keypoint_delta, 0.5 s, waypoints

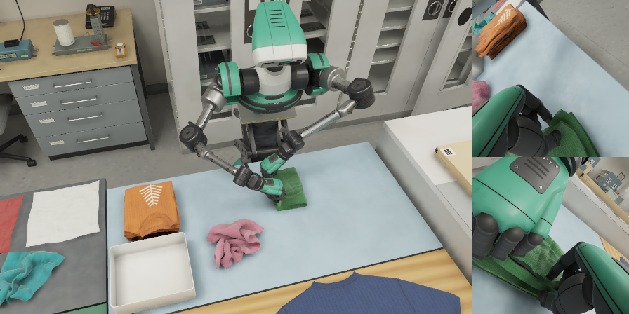R 156 1239 990, 20 98 3, 97 -20 16, 4, tips 15 33 124, 16 61 125, 6 43 74, -10 40 66, -21 39 59. L 140 1241 1107, 10 100 2, 97 -10 21, 0, tips 16 -37 123, 16 -57 123, 6 -43 71, -10 -40 64, -21 -39 57. Base. Camera 2077, 0 71 70, 100 1 0

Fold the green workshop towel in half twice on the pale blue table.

R518496503475500496467507495t502520493i503481493m500500494r500500495l501501495 L520498505472504494463498492t501485494i502514495m500500494r500500495l500499497 B500500500
